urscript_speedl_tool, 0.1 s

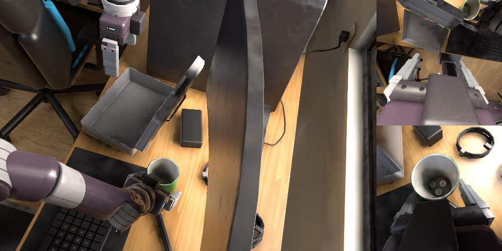R 39 902 474, 32 72 62, 89 0 -46, 94. L -68 614 634, 0 100 0, -26 0 -97, 94. Camera 1695, 10 80 59, 99 -13 0

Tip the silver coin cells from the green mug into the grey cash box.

speedl(in_tool([0.001, 0.002, 0.020, 0.00, 0.00, 0.00]), a=5) # right
rq_move(1) # right
speedl(in_tool([0.000, 0.000, 0.000, 0.00, 0.00, 0.00]), a=5) # left
rq_move(0) # left
